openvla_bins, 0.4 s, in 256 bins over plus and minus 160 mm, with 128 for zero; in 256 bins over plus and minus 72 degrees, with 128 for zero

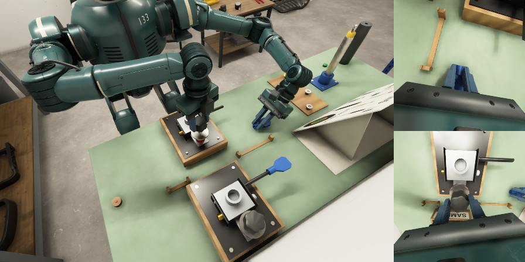R 7 -25 594, 5 60 80, 73 -56 38, 41. L 226 -26 738, -47 72 51, -46 -69 55, 17. Base. Camera 606, -5 -60 -80

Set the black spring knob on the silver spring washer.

129 129 130 128 128 128 73 128 128 128 128 128 128 20 128 128 128
